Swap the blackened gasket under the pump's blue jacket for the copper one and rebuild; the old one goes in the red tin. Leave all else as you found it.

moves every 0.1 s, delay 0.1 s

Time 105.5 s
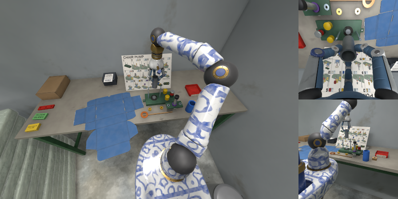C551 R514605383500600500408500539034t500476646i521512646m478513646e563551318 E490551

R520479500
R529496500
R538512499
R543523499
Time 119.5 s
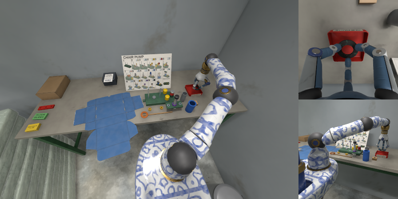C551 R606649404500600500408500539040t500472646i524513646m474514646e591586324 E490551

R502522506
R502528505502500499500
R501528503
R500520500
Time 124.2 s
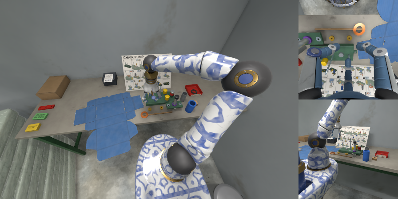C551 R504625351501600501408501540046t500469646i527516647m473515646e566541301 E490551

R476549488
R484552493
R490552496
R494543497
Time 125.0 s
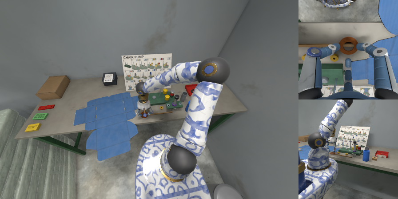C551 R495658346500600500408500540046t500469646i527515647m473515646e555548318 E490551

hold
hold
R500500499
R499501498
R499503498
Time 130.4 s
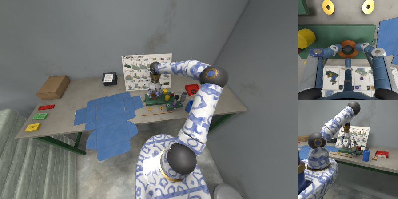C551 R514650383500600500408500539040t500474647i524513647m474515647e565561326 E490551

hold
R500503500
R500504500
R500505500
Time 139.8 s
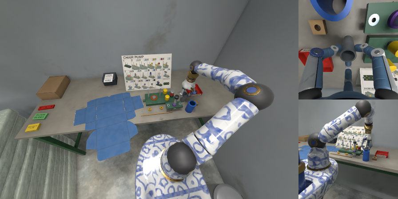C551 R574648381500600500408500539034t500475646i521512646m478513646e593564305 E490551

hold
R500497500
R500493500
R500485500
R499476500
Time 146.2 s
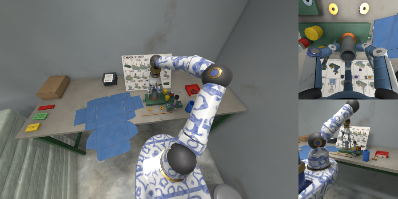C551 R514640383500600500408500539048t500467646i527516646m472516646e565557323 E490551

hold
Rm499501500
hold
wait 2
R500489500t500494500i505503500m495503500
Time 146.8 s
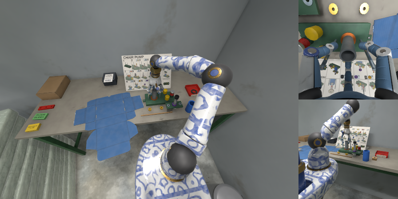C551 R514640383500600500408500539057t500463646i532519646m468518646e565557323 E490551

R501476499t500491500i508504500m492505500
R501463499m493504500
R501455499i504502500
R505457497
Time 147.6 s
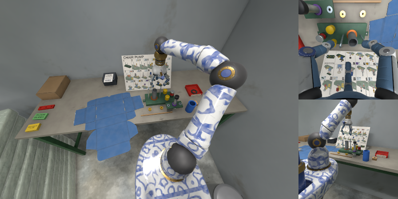C551 R521615380500600500408500539074t500455646i539522646m461523646e566549314 E490551

R547507482
R548509482
R549509482
R550509482
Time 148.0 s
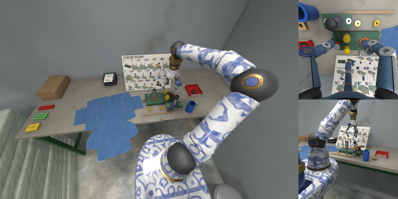C551 R541618373500600501408499539074t500455646i539522646m461523646e576547301 E490551

R549509482
R549509482
R550509482
R548511482
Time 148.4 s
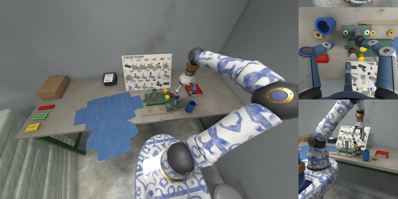C551 R563622365499600501408499539074t500455646i539522646m461523646e586548289 E490551

R545515484
R537524487
R527531491500501499500
R515530495
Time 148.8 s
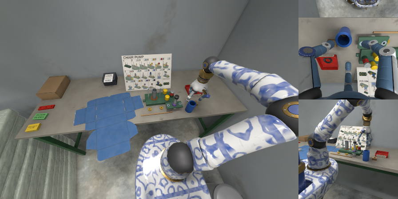C551 R580631358499600500408499539074t500455646i539522646m461523646e593552280 E490551

R506523497
R501512499
R500504500
R499500501500500500500
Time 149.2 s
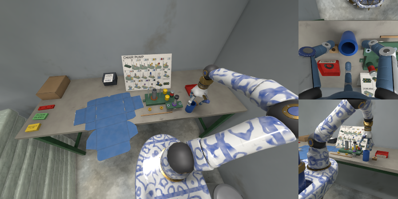C551 R583639357500600500408500539074t500455646i539522646m461523646e596555279 E490551

hold
R500500500
R500503500
R499507500
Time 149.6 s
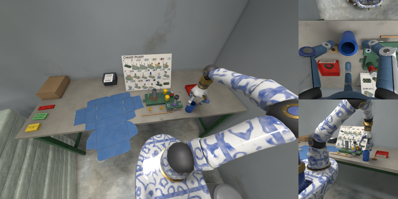C551 R583639357500600500408500539074t500455646i539522646m461523646e596555280 E490551

R499514500
R500520500
R500518500
R500512500
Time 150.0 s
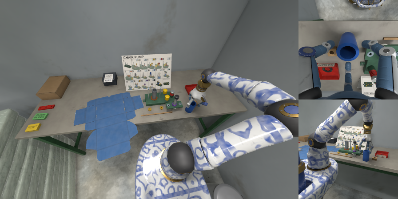C551 R582646357500600500408500539074t500455646i539522646m461523646e597557281 E490551

R500505500
hold
R500500500
hold
Rt500503500i498499500m502499500
Rt500505500i496498500m504498500
hold
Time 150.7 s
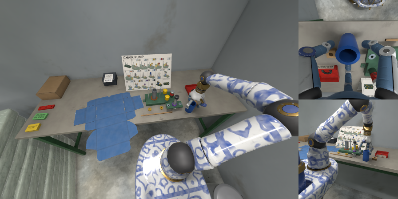C551 R583648357500600500408500539074t500455646i539522646m461522646e598558282 E490551

Rt500505500i496498500m504498500
Rt500505500i496498500m504498500
Ri496498500m504498500
Rt500505500i496498500m504498500
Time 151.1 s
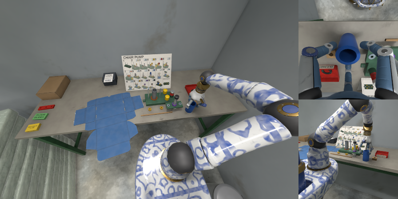C551 R583648357500600500408500539063t500461646i534520646m465520646e598558282 E490551

Rt500504500i496498500m504497500
Rt500499500i496498500m504497500
Rt500499500i496497500m499500500
Rt500504499i496497499m504497499
Rt500512497i488493496m513493496
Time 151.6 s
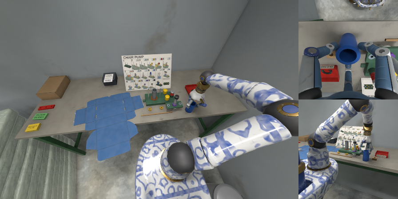C551 R582648357500600500408500539056t500463647i530517647m468518647e598558282 E490551

Rt500518495i481489492m521488492
Rt500517494i480489491m522488491
Ri480489492m521487492
Rt500516495
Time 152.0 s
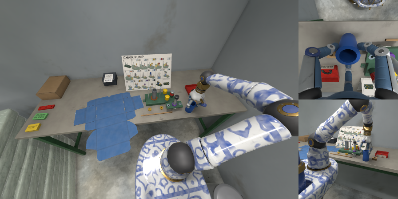C551 R583648357500600500408500539052t500466646i529516646m470518646e598558282 E490551

Ri480489492
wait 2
R500496500
R500491500
R500479500
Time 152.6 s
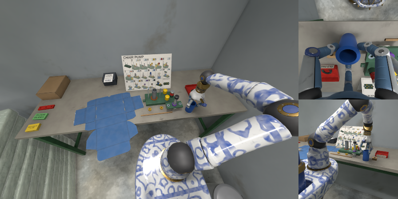C551 R582647357500600500408500539052t500466646i529516646m470518646e598558282 E490551

R500467500
R500455499
R499448499
R496447501
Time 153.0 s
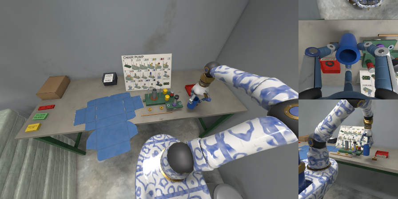C551 R583632357500600501408500539052t500466646i529516646m470518646e595553278 E490551

R490450504i479490492
R480456507
R470464511
R462475514
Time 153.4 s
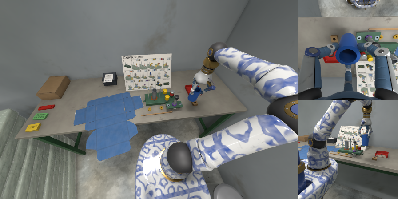C551 R576611359500600501408500539052t500466646i528517646m470518646e588547278 E490551

R456485517
R452491518
R451494518
R452494517
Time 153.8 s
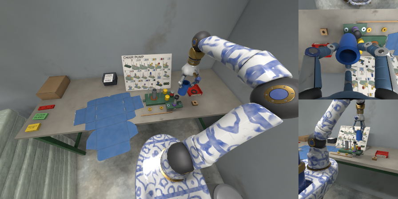C551 R558605367500600500408500539052t500466646i528517646m470518646e580543287 E490551

R452494517
R453494518
R452495518
R452495518
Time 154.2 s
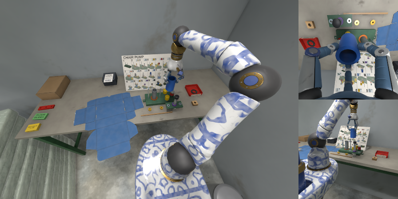C551 R537603374501600500408501540052t500466646i528517646m470518646e571543299 E490551

R453495517
R460501515
R468509512500500501500
R480518507
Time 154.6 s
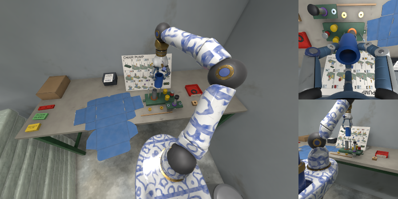C551 R518603381501600500408501540052t500466646i528517646m470518646e562546312 E490551

R489524504
R496523501
R499520500
R500511500
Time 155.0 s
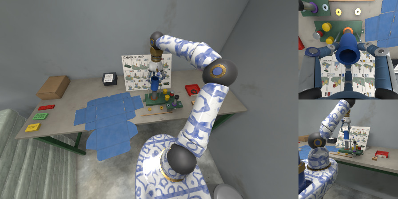C551 R514613383500600499408501540052t500466646i528517646m470518646e560549317 E490551

R501503500
hold
R500499500
hold
R501500500
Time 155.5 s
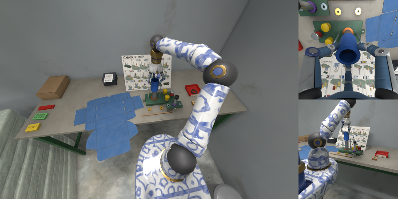C551 R514615383500600500408500539052t500466646i528517646m470518646e561549317 E490551

R502501500
R501503500
R500504500
R500504500
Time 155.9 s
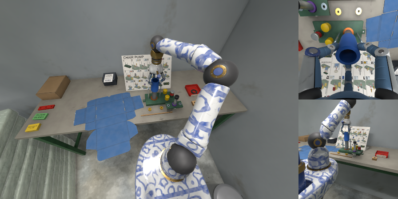C551 R514616383500600500408500539052t500466646i528517646m470518646e561550317 E490551

R500504500
R500504500
R500504499i480491493m521488492
R500504499
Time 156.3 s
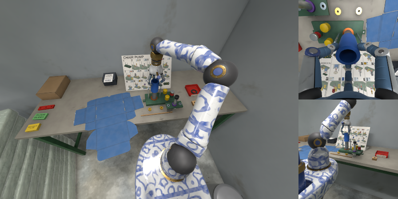C551 R514618383500600500408500539052t500466646i528517646m470518646e562550317 E490551

R500504500
hold
hold
hold
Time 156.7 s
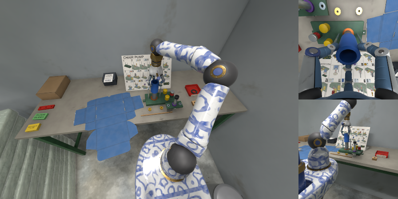C551 R514619383500600500408500539052t500467646i528517646m470518646e562550318 E490551

R501511500
R501523500
R500531500
R499532500
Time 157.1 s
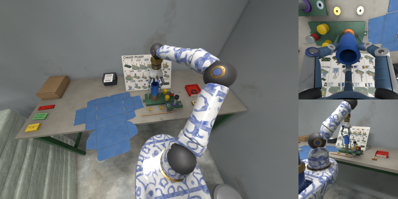C551 R514626383500600500408500540052t500467646i528517646m470518646e563552319 E490551

R500528500
R500522500
R500516500
R500510500
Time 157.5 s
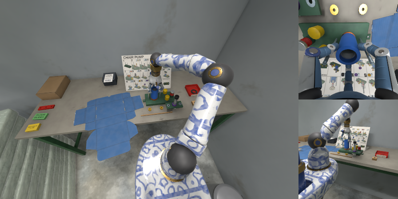C551 R514638383500600499408500539052t500467646i528517646m470518646e564555322 E490551

R500505500
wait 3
Rt500508498i489495497m511494497
Rt500499500i499500500m501500500
Ri501500500m499500500
Rt500499500i501501500m499500500
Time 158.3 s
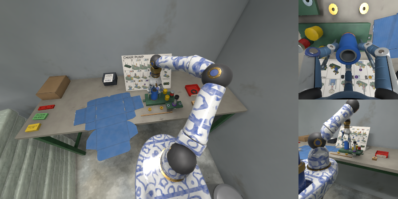C551 R514640383500600500408500539054t500465646i529518647m469519647e565556323 E490551

Rt500498500i501501500m499501500
Rt500498500i502501500m498501500
Rt500491500i508504500m492504500
Rt500491500i508504500m493503500
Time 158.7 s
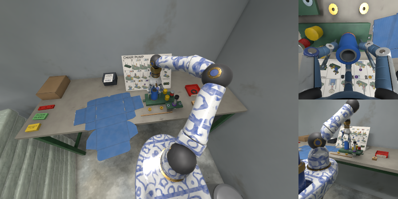C551 R514640383500600500408500539059t500463646i531519647m467520647e565556323 E490551

Rt500493500
hold
hold
Ri501500500
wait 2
R500489500t500505500i495497500m505497500
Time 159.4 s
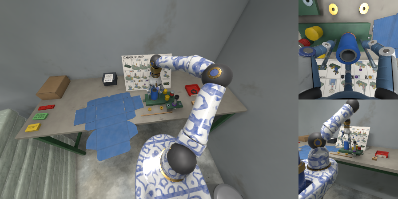C551 R514639383500600500408500539074t500455646i539522647m461523647e565556323 E490551

R500476499t500511500i490494500m510494500
R500463499t500512500i490494500m510494500
R501454499t500502500i499499500m502499500
R506455497500499500500t500505499i493496498m507496498
